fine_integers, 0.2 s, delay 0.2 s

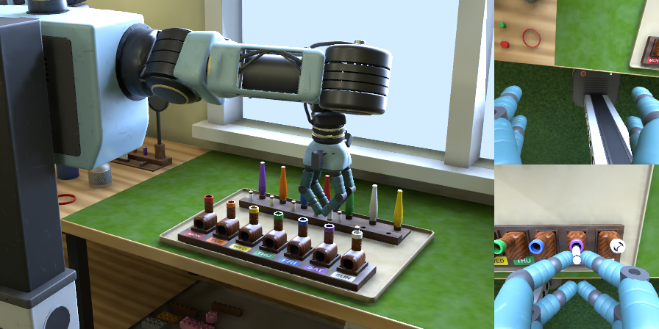R 347 -378 918, 1 0 -100, -10 -100 0, 5, tips 19 -10 131, 19 11 131, -19 7 129, -19 -7 129. L 323 181 1087, 0 0 -100, 0 -100 0, 112, tips 19 66 131, 19 -66 131, -19 -66 131, -19 66 131. Base. Camera -828 -816 1439, 84 43 -33, 46 -89 -1
34684,-37769,91849,31373,-1520,123,496,1863,-1018,13061,1857,1099,13099,-1857,735,12899,-1857,-663,12914,32296,18102,108724,-31403,-4,46,11170,1857,6610,13104,1857,-6606,13105,-1857,-6606,13105,-1857,6614,13101,0,0,0

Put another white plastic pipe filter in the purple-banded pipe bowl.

34336,-37717,91826,31414,-1525,-4,0,1864,-587,12897,1857,509,12843,-1857,654,12892,-1857,-576,12909,32310,18093,108725,-31415,-1,37,11170,1857,6610,13104,1857,-6606,13105,-1857,-6606,13105,-1857,6614,13101,0,0,1
